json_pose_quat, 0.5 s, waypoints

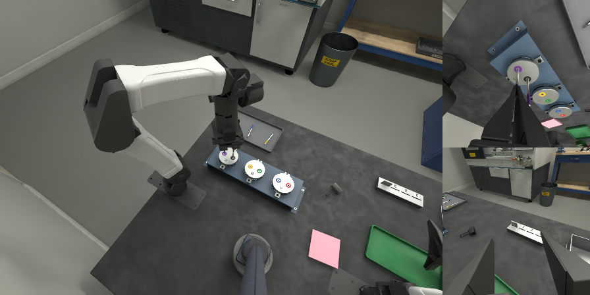R 283 -369 128, 80 53 -27, 58 -81 14, 75. L 220 211 113, -21 -16 -96, 64 -77 -1, 4. Camera -99 36 633, 48 28 -83, 51 -86 0
{"right": {"position": [0.283, -0.369, 0.128], "rotation": [0.131, -0.745, -0.283, -0.589], "gripper": 0.075}, "left": {"position": [0.220, 0.211, 0.113], "rotation": [0.043, 0.933, 0.335, -0.127], "gripper": 0.004}}

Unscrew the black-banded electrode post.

{"left": {"position": [0.220, 0.210, 0.113], "rotation": [0.084, 0.731, 0.670, -0.097], "gripper": 0.000}}
